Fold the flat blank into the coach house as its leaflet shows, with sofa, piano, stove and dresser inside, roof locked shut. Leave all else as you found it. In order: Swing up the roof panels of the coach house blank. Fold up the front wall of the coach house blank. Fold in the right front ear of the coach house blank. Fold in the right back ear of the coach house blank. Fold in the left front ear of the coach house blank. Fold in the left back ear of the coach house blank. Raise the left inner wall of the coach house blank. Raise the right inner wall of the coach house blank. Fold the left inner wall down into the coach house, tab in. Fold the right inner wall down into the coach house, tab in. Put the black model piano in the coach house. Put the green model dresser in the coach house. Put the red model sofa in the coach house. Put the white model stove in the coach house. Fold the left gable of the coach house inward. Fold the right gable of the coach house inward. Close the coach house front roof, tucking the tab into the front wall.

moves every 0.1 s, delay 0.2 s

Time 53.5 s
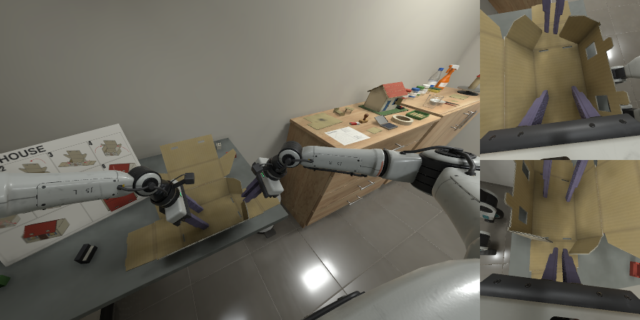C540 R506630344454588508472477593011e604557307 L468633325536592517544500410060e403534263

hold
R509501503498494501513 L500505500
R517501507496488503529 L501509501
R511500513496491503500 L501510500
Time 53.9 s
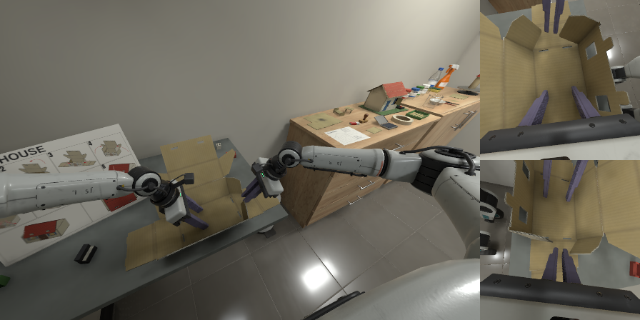C540 R506630344453588507470477593011e604557307 L468633326536592518544500410060e403534263

R499500516498496502500
R486500513499499501500 L501510500500500500500
R479501507499500500519
R484502497501501499500
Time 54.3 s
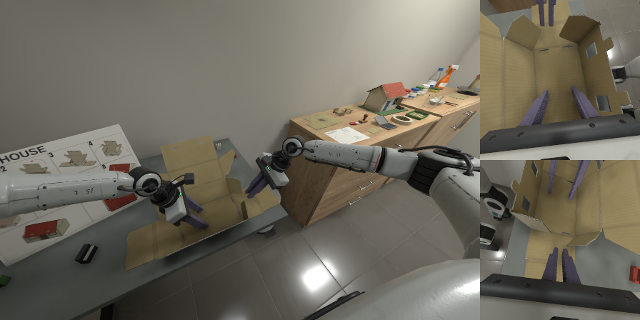C540 R509629350450587498461480590011e603557307 L468634326536592518544500410060e403535264

R488503488502501499507
R489504486502501499500
R487506488501500499475
R489503492501500499500
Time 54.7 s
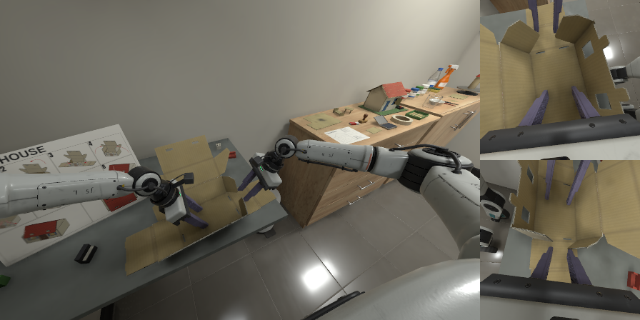C540 R503629347451587500462479590025e600558309 L468634327536592518544501410060e403534264

R491501495 L502510498
R495501498
hold
hold
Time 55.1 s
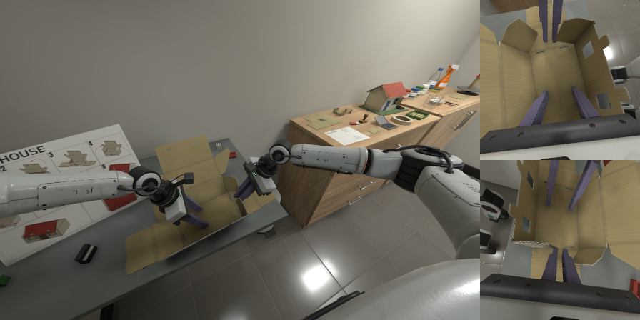C540 R498630344452588501462478590012e598559310 L468634327536592518544501410060e403534263

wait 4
R500501500
hold
hold
hold
R510500508499496500488
R519499515499493500500
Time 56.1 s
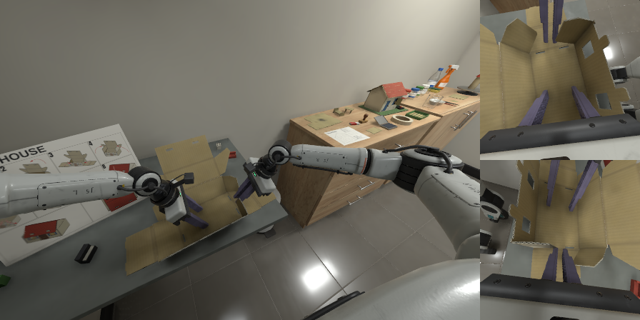C540 R498630343452588501462478590012e598559310 L468634327536592518544501410060e403534263

R522498520498494501500
R519498524
R509499529498499501500
R497500531e480500511
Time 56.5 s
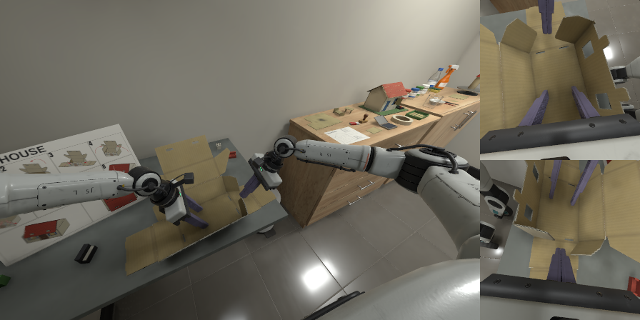C540 R505630349451587496455479587000e599558310 L468634327536592518544501410060e403535263

R486501526e475499513
R478501517
R478502504
R482501493
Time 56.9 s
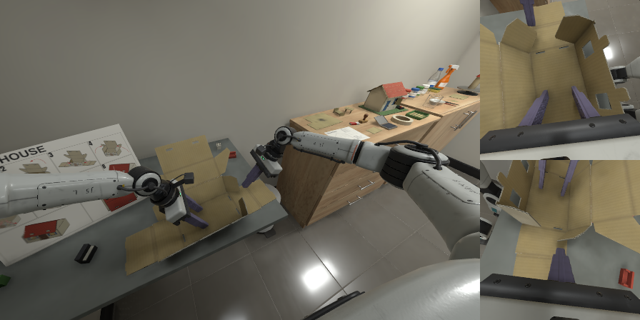C540 R504629361450586494455480587000e591559314 L468633326536592518544501410060e403534263

R489497485502501500500
R494494481502501499500
R495495483502501499500
R492497486
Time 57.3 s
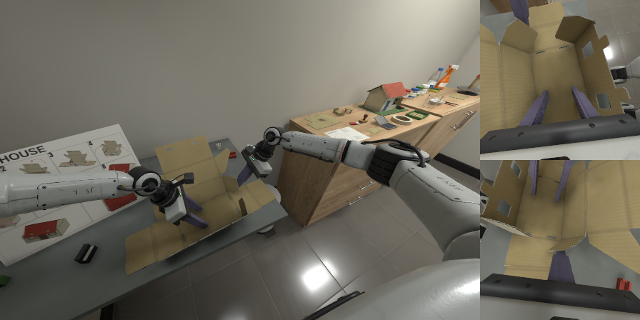C540 R497629358450587495455479587000e588559315 L468633326536592518544501410060e403534263

R492499490501500499500
R494500494
R497500497
hold
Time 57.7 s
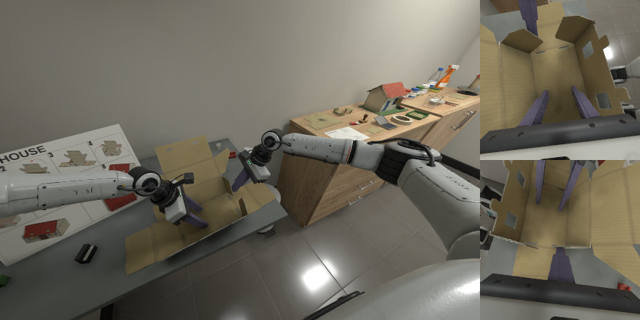C540 R494627352452588498456477587000e590557315 L468633327536592518544501410060e403534263

hold
R491500496501500499500
R483500492
R479502491502500499500
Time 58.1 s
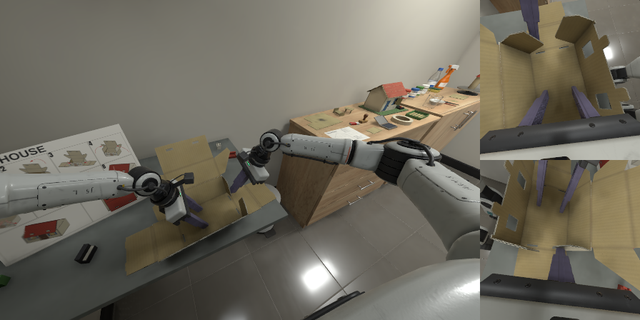C540 R493626351452588498456477587000e590557315 L468633327536592518544501410060e403534263

R480505494502500499500
R482506496501500499500
R486506499501501499500
R491505500
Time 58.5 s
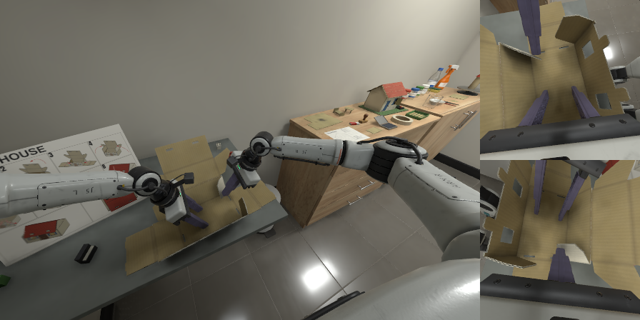C540 R485627347454589501455476586000e584558317 L468633327536592518544501410060e403534263

R495504501
hold
R503501500499499500500
R519500498496499500500
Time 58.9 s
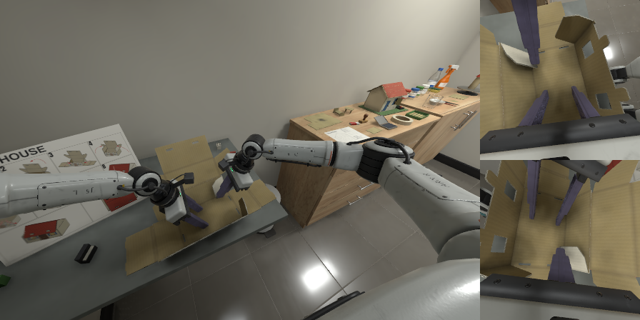C540 R481629347455589502456475586000e580559318 L468633327536592518544501410060e403534263

R537499498492498499500
R546498504490498496500
R544498509490498494500
R529499507493498495500
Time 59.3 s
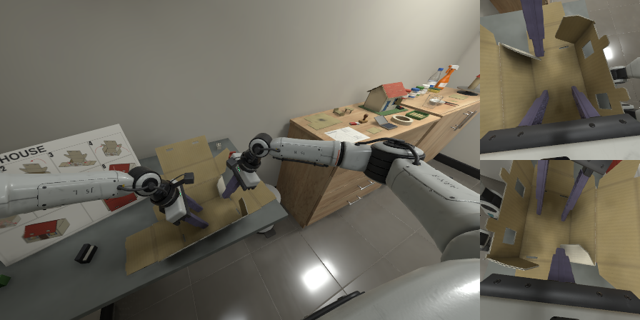C540 R489628346455589496454481587000e586558316 L468633327536592518544501410060e403535263

R514500504497499497500
R505500502
hold
hold
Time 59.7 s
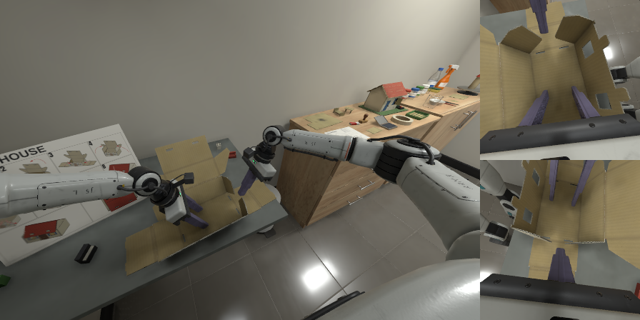C540 R503628349461591486451493587000e589556315 L468633327536592518544501410060e403534263

hold
hold
R500494502500500500511 L502503498
R501485502499500500539 L500497497500500501503
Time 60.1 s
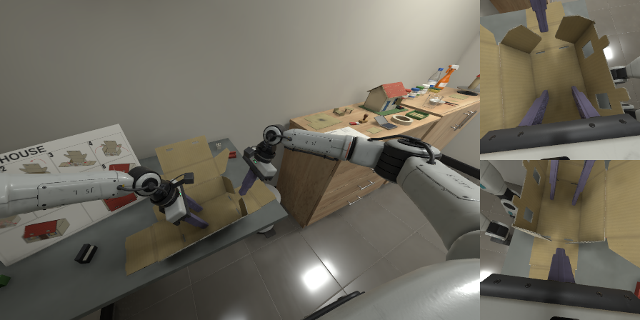C540 R503627349462591486451493587000e589556315 L468633327536592518544501410060e403534263

R503472502 L491494493502498503500
R501464500500500500540 L478491488504496506511e488479488
R494467495499501499540 L461491479506494509500e475480476
R484476488498502499531 L448491471508493512523e463491464
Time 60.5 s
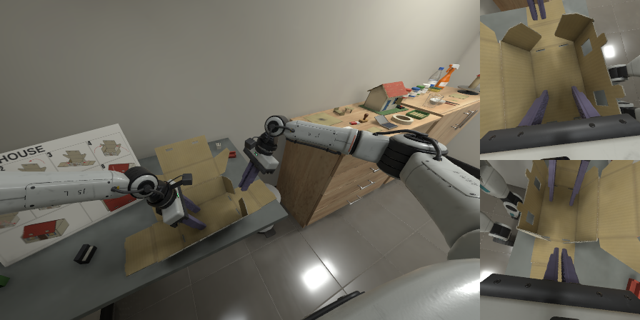C540 R504618349462591486451493587018e590553315 L465632324532593521546504411060e402531262

R471491480497503499500 L444493467507494513500e459504457
R463508474496504498500e479500508 L446497467505496511505e462513455
R465526476496504498500 L457501473502498508500e473510463
R470538481 L472502478500499506500
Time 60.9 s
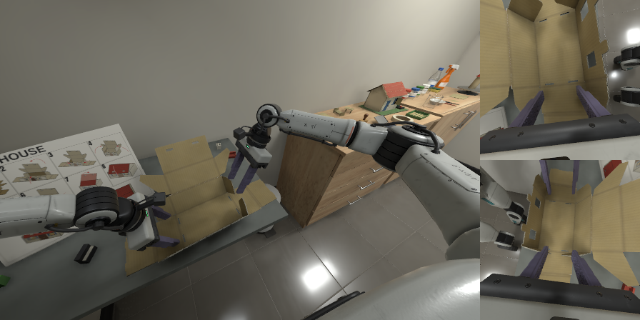C540 R494611343463591484454497589060e587550317 L443628311513594533552522417088e388527247

R479543486 L493501476
R487539492 L509500472e494508489
R493530496 L517501477e497514496
R497520499 L521501487500500500486
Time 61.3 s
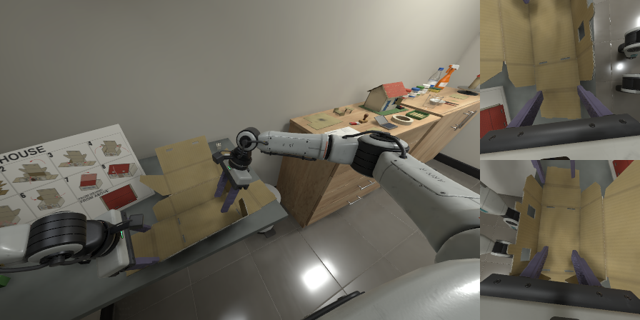C540 R483627334464592482457500590060e577555319 L434628299506594534551526418088e379530234

R500513501 L524501497
R501508500 L525502503500500500482
L519502505
L510502503
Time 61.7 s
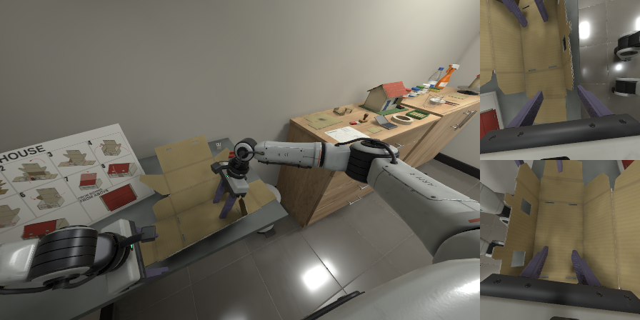C540 R481633334463591482457500590060e575560319 L444628295506594534551527418088e380534236

L504501502
hold
hold
hold
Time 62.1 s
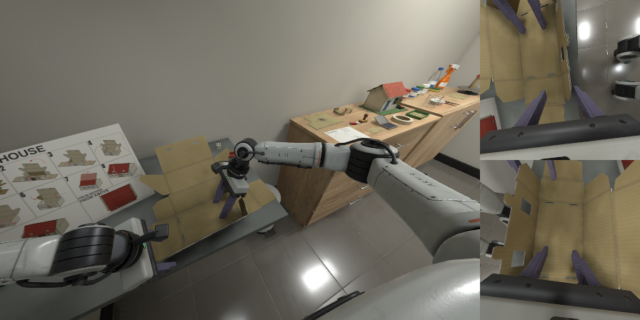C540 R481633334463591482457500590060e575560318 L448629296506594535551527418070e383535242

hold
L500500501
hold
hold
L500501501
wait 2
L492500508499500499500
L484501517499500497500
L482501522500501495500e495495491
L485501525499501495500e498495497
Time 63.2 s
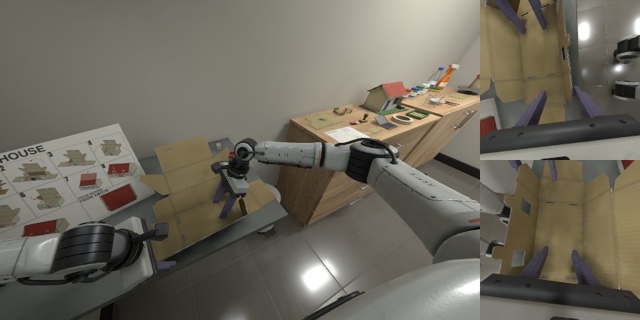C540 R481633334463591482457500590060e575560318 L447629297507594534551526418070e382535241

L491501527499501495500
L498502528499501495500
L507502528498501495500
L515502526498501495500
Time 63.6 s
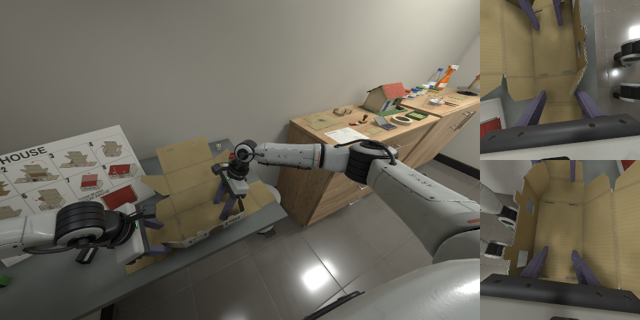C540 R481635334463591483457500590060e575560318 L441631308515593532552521417071e381535240

L521502518498501495500
L524502511498501495500
L525501506498501496500
L523501505498500497508
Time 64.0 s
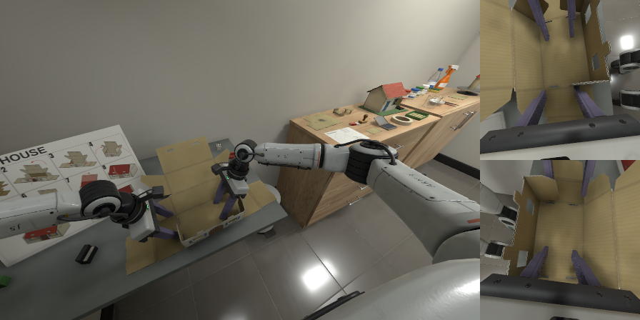C540 R481635334463591482457500590060e575560318 L448631319523593528552513415070e387539249

L518501503498500497500
L511501503499500498518
L506501503
L502501503500500499500
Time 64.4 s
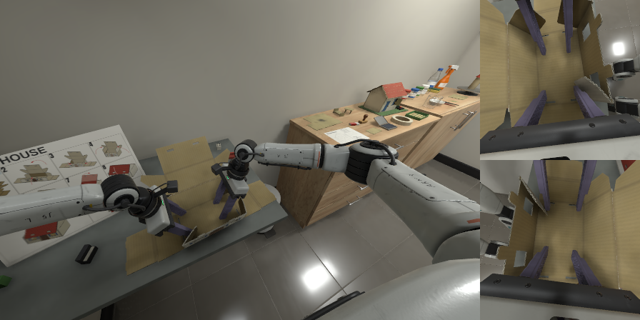C540 R481635334463591482457500590060e575560318 L456631320528593525551508415070e391540252

L500500503
L497500500
L483499491501500498500
L466498483502500497462e473498468
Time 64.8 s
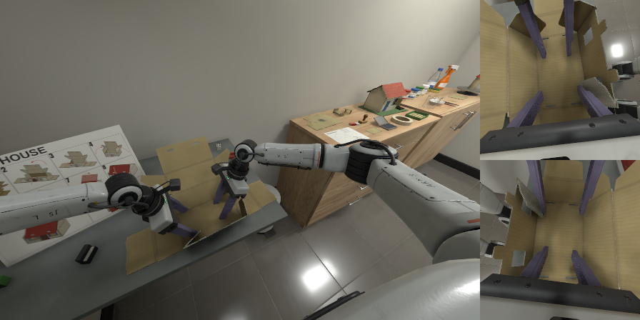C540 R481635334463591482457500590060e575560318 L458631321529592525551507415088e391541253

L455498480505500496500e467498455
L451498483508500496460
L449499498509499497500
L449501514508499497460
